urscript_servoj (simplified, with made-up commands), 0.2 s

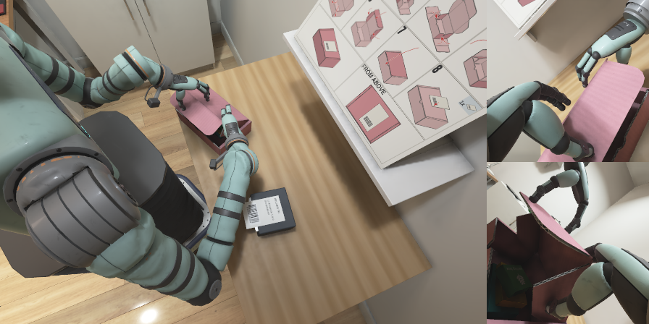R joints 2 32 -21 116 83 -40 -41, 401 -99 860, 39 47 -79, 40 69 60, 54, tips 12 6 104, 17 74 105, 3 71 105. L joints 20 9 -42 130 38 -119 75, 356 0 909, 5 -11 -99, -95 31 -8, 64, tips 13 0 104, 18 -77 106, 4 -77 105. Torso joints 273. Base. Camera 147 -422 1506, 27 27 -92, 72 -70 1
right: servoj([0.0313, 0.5523, -0.3614, 2.0210, 1.4513, -0.6924, -0.7139])
right: rq_move(86)
right: set_thumb([0.012, 0.006, 0.104])
right: set_index([0.017, 0.074, 0.105])
right: set_middle([0.003, 0.071, 0.105])
left: servoj([0.3568, 0.1543, -0.7389, 2.2682, 0.6678, -2.0739, 1.3061])
left: rq_move(52)
left: set_thumb([0.013, 0.000, 0.104])
left: set_index([0.018, -0.077, 0.106])
left: set_middle([0.004, -0.077, 0.105])
set_torso([0.273])
set_base([0.000, 0.000, 0.0000])

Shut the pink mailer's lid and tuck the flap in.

right: servoj([0.0311, 0.5517, -0.3620, 2.0203, 1.4514, -0.6922, -0.7153])
right: rq_move(92)
right: set_thumb([0.012, 0.007, 0.104])
right: set_index([0.018, 0.071, 0.105])
right: set_middle([0.004, 0.071, 0.105])
left: servoj([0.3562, 0.1559, -0.7411, 2.2689, 0.6658, -2.0713, 1.3063])
left: rq_move(55)
left: set_thumb([0.013, -0.001, 0.105])
left: set_middle([0.004, -0.078, 0.105])
set_base([0.000, 0.000, 0.0003])
